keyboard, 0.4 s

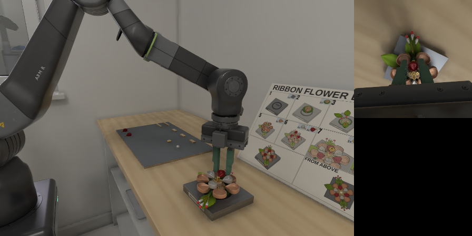R 120 279 497, 0 100 1, 85 0 -52, 23. Base. Camera 346, 0 27 96, 100 1 0

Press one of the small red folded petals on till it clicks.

> a7 r6 s10 e33 x13
